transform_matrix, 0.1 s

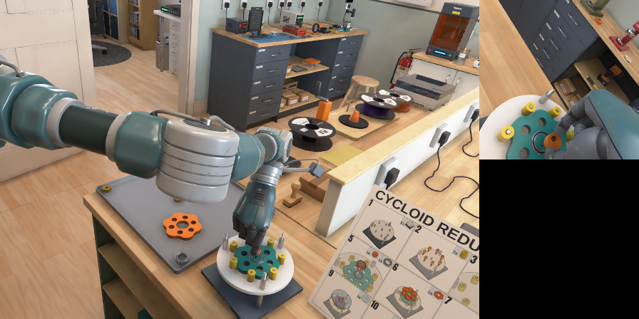R 424 -447 114, 0 0 -100, -88 -48 0, 7, tips 16 32 124, 15 63 126, 7 44 63, -10 43 56, -22 42 51. Base. Camera -46 -775 659, 65 56 -51, 70 -70 12
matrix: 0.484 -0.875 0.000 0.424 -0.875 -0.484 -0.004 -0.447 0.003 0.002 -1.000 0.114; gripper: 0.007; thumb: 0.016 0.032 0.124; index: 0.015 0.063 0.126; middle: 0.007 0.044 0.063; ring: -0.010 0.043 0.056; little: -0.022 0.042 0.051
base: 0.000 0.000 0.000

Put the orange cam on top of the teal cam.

matrix: 0.522 -0.853 -0.021 0.427 -0.853 -0.522 -0.003 -0.446 -0.008 0.019 -1.000 0.108; gripper: 0.000; thumb: 0.016 0.049 0.119; index: 0.018 0.047 0.120; middle: 0.007 0.045 0.063; little: -0.021 0.041 0.052
